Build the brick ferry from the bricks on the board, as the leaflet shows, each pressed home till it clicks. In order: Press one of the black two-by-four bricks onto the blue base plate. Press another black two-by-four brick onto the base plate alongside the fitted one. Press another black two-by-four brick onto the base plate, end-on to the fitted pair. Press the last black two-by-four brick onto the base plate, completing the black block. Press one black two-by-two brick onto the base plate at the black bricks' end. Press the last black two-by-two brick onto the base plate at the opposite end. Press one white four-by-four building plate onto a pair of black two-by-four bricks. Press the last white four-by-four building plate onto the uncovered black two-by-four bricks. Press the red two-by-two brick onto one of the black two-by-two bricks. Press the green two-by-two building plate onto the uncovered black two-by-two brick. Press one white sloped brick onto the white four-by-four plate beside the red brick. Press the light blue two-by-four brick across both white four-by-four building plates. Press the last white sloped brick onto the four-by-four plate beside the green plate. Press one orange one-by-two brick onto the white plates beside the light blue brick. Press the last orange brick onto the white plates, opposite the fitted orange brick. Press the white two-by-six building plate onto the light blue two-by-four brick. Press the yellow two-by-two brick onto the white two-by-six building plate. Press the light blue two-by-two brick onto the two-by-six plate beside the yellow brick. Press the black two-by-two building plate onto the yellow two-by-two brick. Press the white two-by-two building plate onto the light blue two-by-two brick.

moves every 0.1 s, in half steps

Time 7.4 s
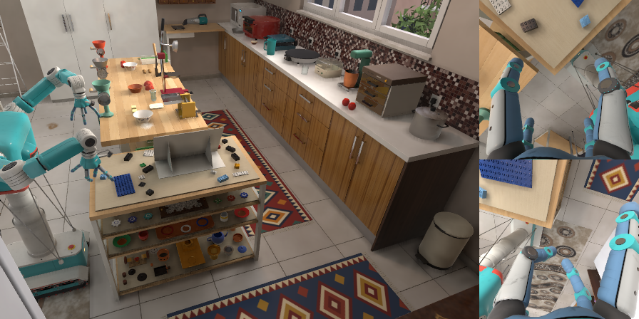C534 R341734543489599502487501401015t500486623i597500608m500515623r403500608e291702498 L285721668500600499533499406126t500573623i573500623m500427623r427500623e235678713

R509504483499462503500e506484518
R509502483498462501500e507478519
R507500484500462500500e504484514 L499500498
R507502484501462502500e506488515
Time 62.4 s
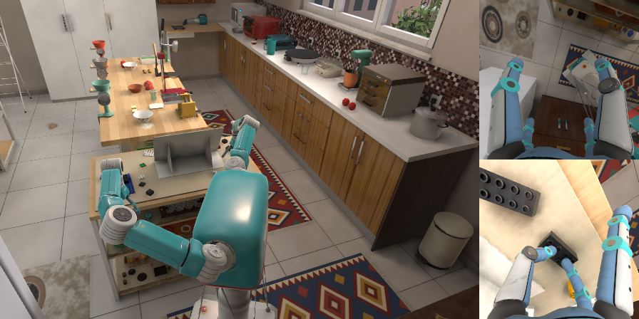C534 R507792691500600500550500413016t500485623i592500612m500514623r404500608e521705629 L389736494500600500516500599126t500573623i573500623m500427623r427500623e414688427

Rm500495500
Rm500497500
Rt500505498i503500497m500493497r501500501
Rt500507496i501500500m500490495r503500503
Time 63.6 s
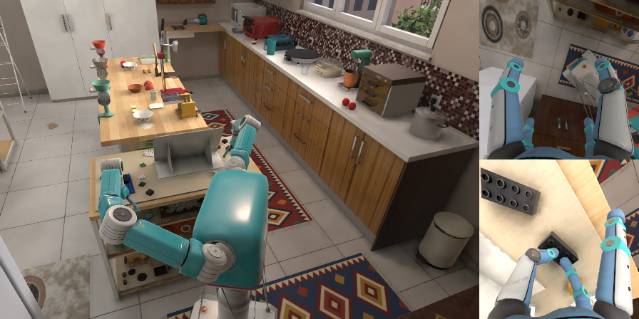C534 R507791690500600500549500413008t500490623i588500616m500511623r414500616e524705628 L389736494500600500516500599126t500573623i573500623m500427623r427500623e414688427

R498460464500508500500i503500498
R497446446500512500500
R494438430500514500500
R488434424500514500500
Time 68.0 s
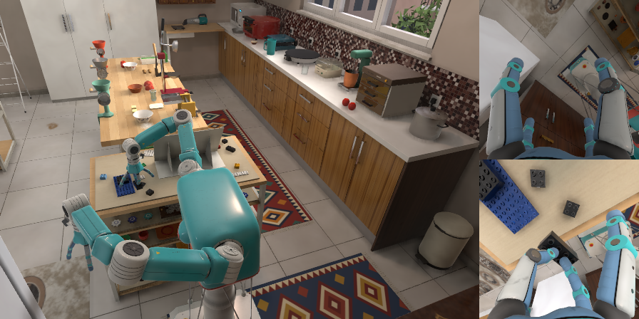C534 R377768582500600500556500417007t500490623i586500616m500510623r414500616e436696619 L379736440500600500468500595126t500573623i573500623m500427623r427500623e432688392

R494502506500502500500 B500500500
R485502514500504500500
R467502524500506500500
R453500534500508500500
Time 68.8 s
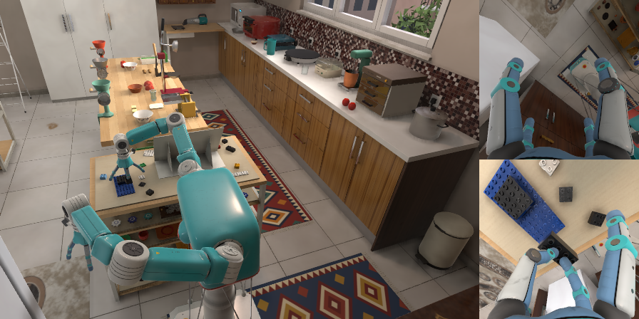C534 R359768595500600500548500412007t500490623i586500616m500510623r414500616e426700617 L378736440500600500468500595126t500573623i573500623m500427623r427500623e432688392

R436538544500510500500
R446566538501510502500
R463570528501506502500
R478556518501504502500
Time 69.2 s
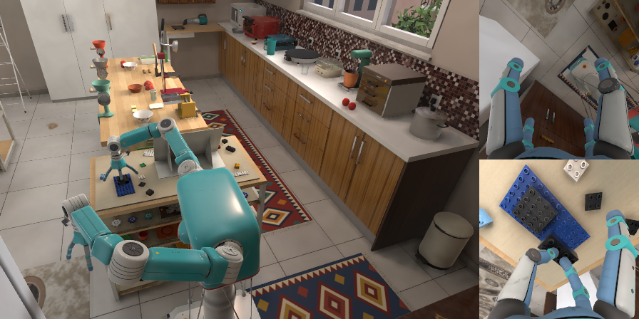C534 R348779603500600500543500410007t500490623i586500616m500510623r414500616e416707615 L378736440500600500468500595126t500573623i573500623m500427623r427500623e432688392

R491530508r501500501
R499510503
hold
Rr499500500
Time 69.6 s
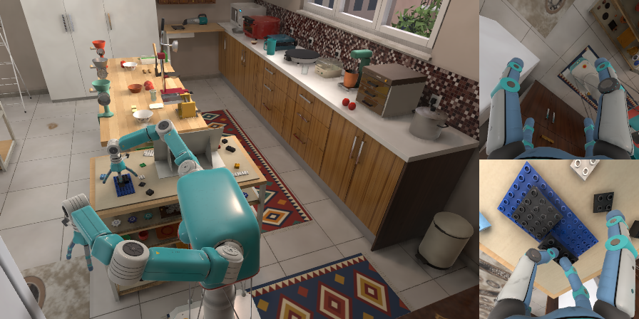C534 R346783604500600501542501409007t500490623i586500616m500510623r415500617e415709614 L378736440500600500468500595126t500573623i573500623m500427623r427500623e432688392

hold
hold
R500500500r497500498
R499500498
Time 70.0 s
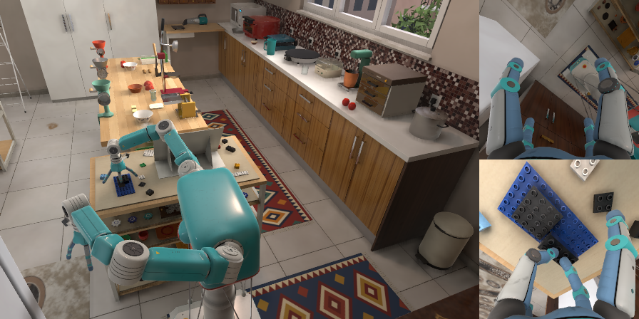C534 R346782604500600501542501409007t500490623i586500616m500510623r413500616e415709614 L378736440500600500468500595126t500573623i573500623m500427623r427500623e432688392

hold
hold
hold
R502502499
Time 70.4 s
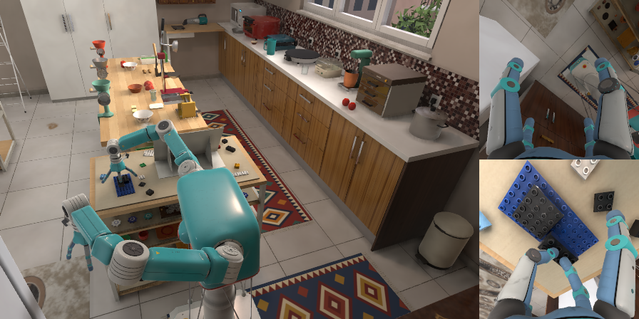C534 R346782604500600501542501409007t500490623i586500616m500510623r410500614e415709614 L378736440500600500468500595126t500573623i573500623m500427623r427500623e432688392

R501502497502500499500
R501510497
R499518498503498501500
R500528500
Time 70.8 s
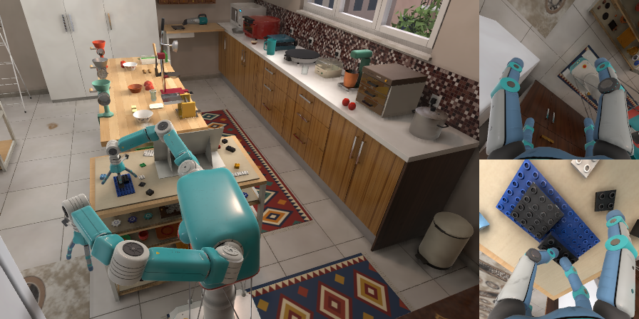C534 R346784603500600502542502409007t500490623i586500616m500510623r410500614e414710614 L378736440500600500468500595126t500573623i573500623m500427623r427500623e432688392

R501530502
R501522502
R501514502
R501508502
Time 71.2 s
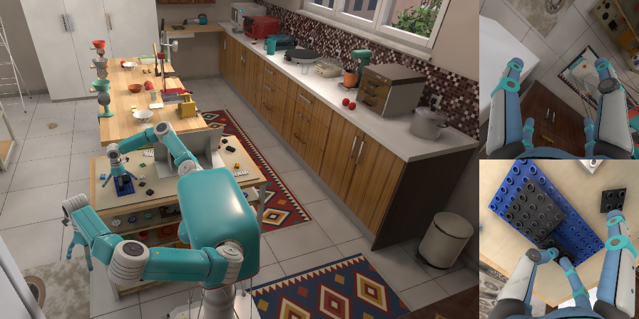C534 R345789603500600502543502410007t500490623i586500616m500510623r410500614e413711614 L378736440500600500468500595126t500573623i573500623m500427623r427500623e432688392

hold
hold
hold
R500504500500502500500
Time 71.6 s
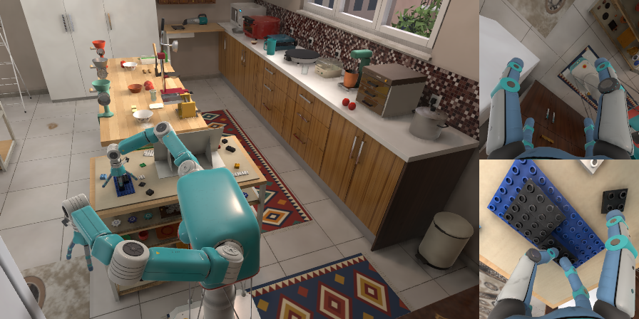C534 R345789604500600502543502410007t500490623i586500616m500510623r410500614e413711614 L378736440500600500468500595126t500573623i573500623m500427623r427500623e432688392

R500510500
R502518499
R503528501
R503532501
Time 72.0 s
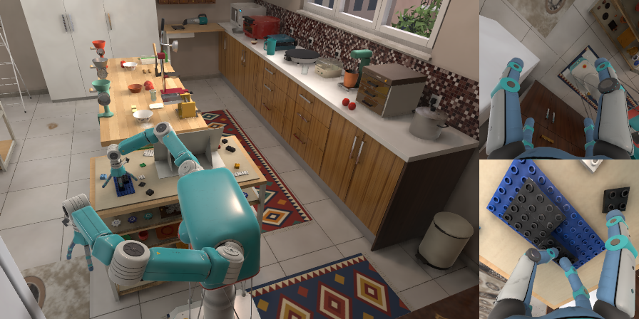C534 R345790603499600502542503409007t500489623i586500616m500510623r410500614e412712613 L379735440500600500468500595126t500573623i573500623m500427623r427500623e432688392

R503536501499500498500t500505498m500493497
Rt500505498i499500501m500492497
Rt500506498i497500502m500491497r501500501
Rt500506497i496500503m500491496r502500501
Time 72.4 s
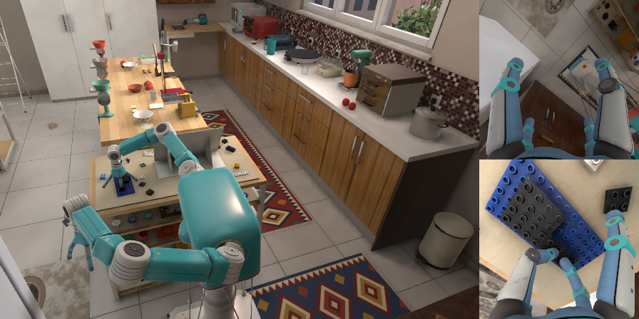C534 R345791604498600502542503409008t500490623i585500617m500511622r410500614e412712613 L379735439500600500468500595126t500573623i573500623m500427623r427500623e432688392

Ri495500503
Rr501500501
R502524499t500504499i502500499m500494498r498500499
R502514499t500498500i510500493m500501500r494500496
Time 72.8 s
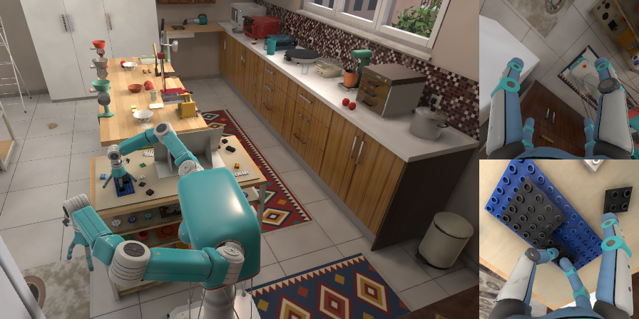C534 R345791604499600502542503409008t500490623i581500619m500511622r411500615e412712613 L379736439500600500468500595126t500573623i573500623m500427623r427500623e432688392

R502506499t500495501i514500490m500505501
R502500499t500494501i511500492m500506501
R500494500t500494501i507500494m500507502r497500497
R503490501t500495501i504500497m500503501r497500497
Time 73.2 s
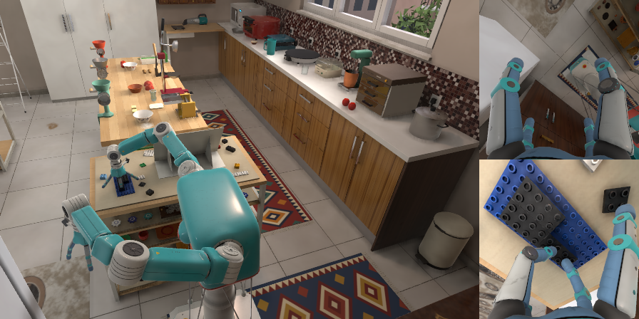C534 R345790603500600502542502409017t500485623i594500610m500515623r409500613e412712613 L378736440500600500468500595126t500573623i573500623m500427623r427500623e432688392

R509482495500498500500t500498500r497500497
R519472489500496500500t500501500m500499500r495500495
R534462478500494500500t500505498i498500502m500493497r496500496
R551454468500494500500t500502500i499500500m500498500r495500495
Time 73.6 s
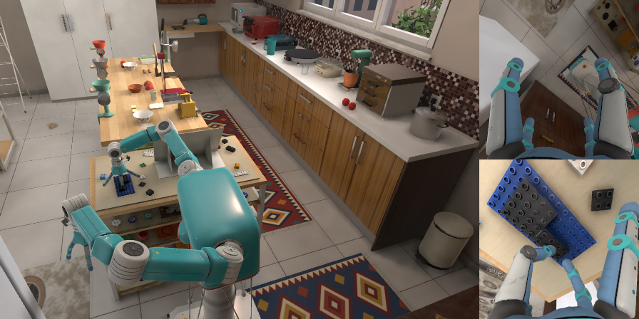C534 R349784601500600502544502410017t500484623i596500608m500515623r409500613e416708615 L378736440500600500468500595126t500573623i573500623m500427623r427500623e432688392

R564450458500492500500t500503499i499500501m500495498r496500496
R571450454498492501500t500499501i501500499m500502501r495500496
R574452452498492501500r497500497
R574454452499492498500r497500497
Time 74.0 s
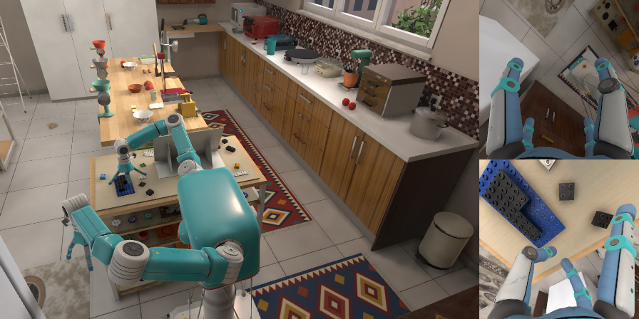C534 R364773591499600502549502413014t500486623i595500610m500513623r407500611e428700618 L378736440500600500468500595126t500573623i573500623m500427623r427500623e432688392

R567466456499492498500r497500497
R555480463499492498500r498500498
R538492473r496500496e522496506
R525500483500496500500r498500498
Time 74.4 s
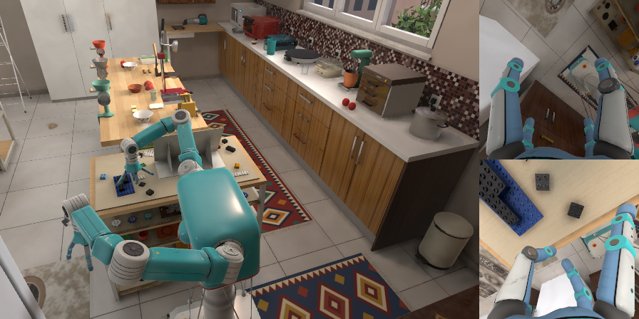C534 R375768583499600502554502416016t500485623i595500610m500514623r408500612e435696619 L379736440500600500468500595126t500573623i573500623m500427623r427500623e432688392

R512502493r496500496
hold
hold
hold
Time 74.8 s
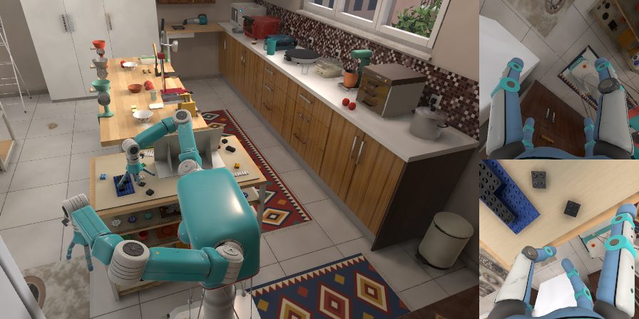C534 R377768582499600502555502416016t500485623i595500610m500515623r408500612e436696619 L379736440500600500468500595126t500573623i573500623m500427623r427500623e432688392

hold
hold
hold
R501504502
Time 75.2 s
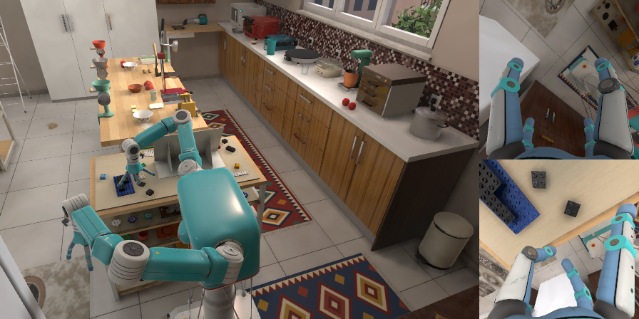C534 R377768582499600502555502416016t500485623i595500610m500515623r408500612e436696619 L379736440500600500468500595126t500573623i573500623m500427623r427500623e432688392

hold
R503502501
hold
hold
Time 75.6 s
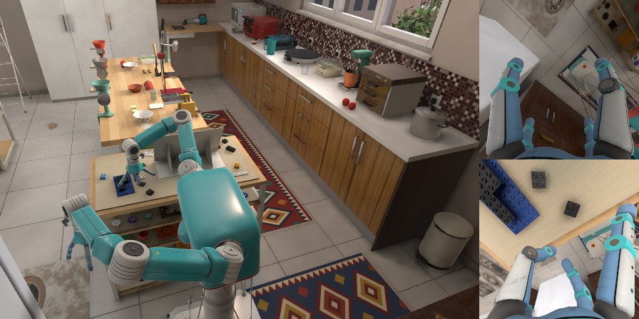C534 R377768582499600502555502416016t500485623i595500610m500515623r408500612e436696619 L379736440500600500468500595126t500573623i573500623m500427623r427500623e432688392

B495500500
B487500501
B478500502
B469500503
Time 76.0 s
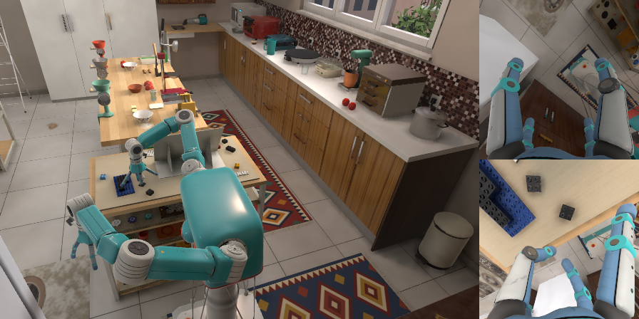C534 R382768584499600502555502416016t500485623i595500610m500515623r408500612e441696621 L383736441500600500468500595126t500573623i573500623m500427623r427500623e438688394

B460500504
B453500505
B446500506
B440500506
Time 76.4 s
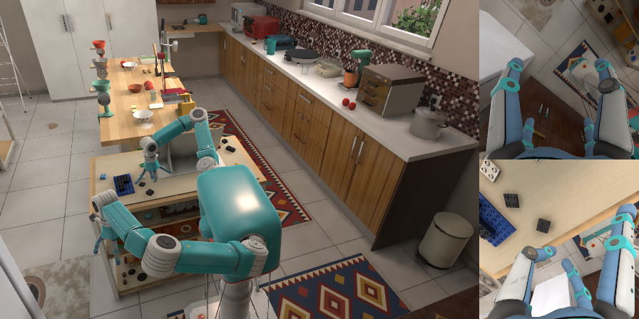C534 R400768589499600502555502417016t500485623i595500610m500515623r408500612e459696627 L402736447500600500467500594126t500573623i573500623m500427623r427500623e457688400

B435500507
B433499507
B431499508
B430500507
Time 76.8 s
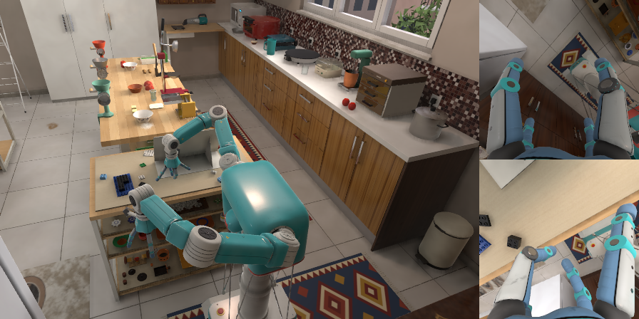C534 R426768598499600502556502417016t500485623i595500610m500515623r408500612e484696636 L430736456500600500466500594126t500573623i573500623m500427623r427500623e485688409

B432500506
B435500507
B438500508
B443500508
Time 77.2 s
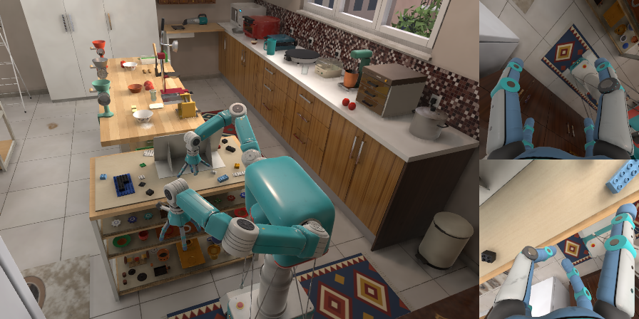C534 R451768607499600502557502418016t500485623i595500610m500515623r408500612e510696646 L457736465500600500465500594126t500573623i573500623m500427623r427500623e513688419

B449500508
B457500507
B465500507
B474500507
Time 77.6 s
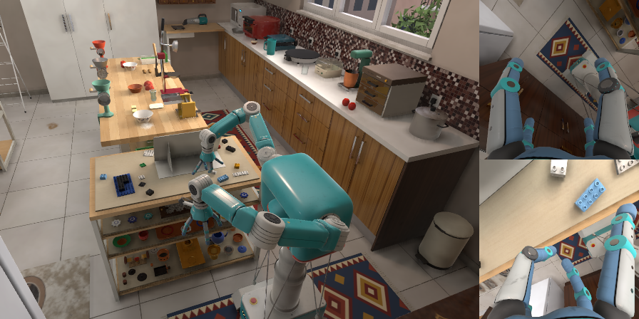C534 R469768613499600502558502418016t500485623i595500610m500515623r408500612e526696652 L476735471500600500464500593126t500573623i573500623m500427623r427500623e531688426

B483500506
L500502500 B492500505
hold
hold
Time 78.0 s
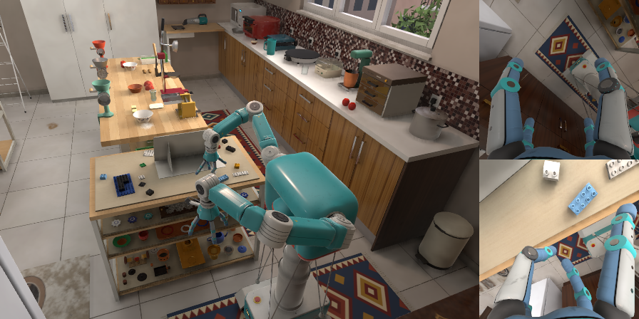C534 R472768614499600502559502419016t500485623i595500610m500515623r408500612e529696654 L480736472500600500463500593126t500573623i573500623m500427623r427500623e537688427

hold
hold
hold
hold
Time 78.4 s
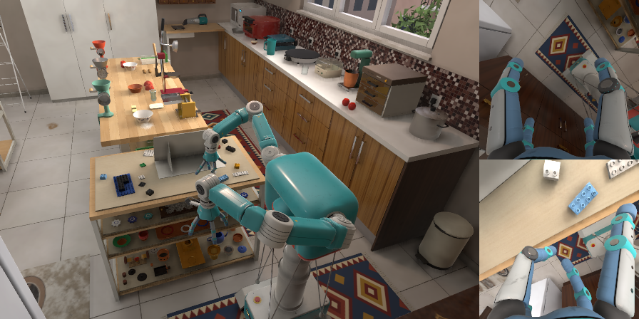C534 R472768614499600502559502419016t500485623i595500610m500515623r408500612e529696654 L481736472500600500463500593126t500573623i573500623m500427623r427500623e537688427

hold
hold
R503492501
R501480502
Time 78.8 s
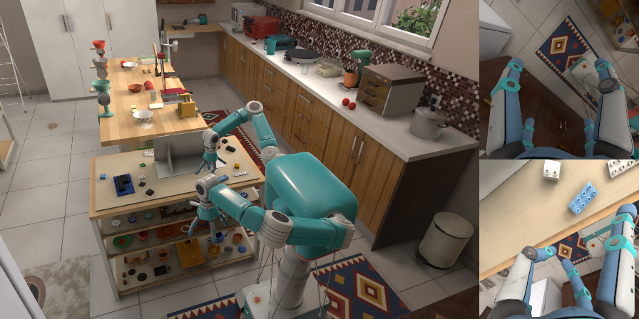C534 R472767614499600502559502419016t500485623i595500610m500515623r408500612e529696654 L480736472500600500463500593126t500573623i573500623m500427623r427500623e537688427

R503464510
R505448520
R509432539
R512422556
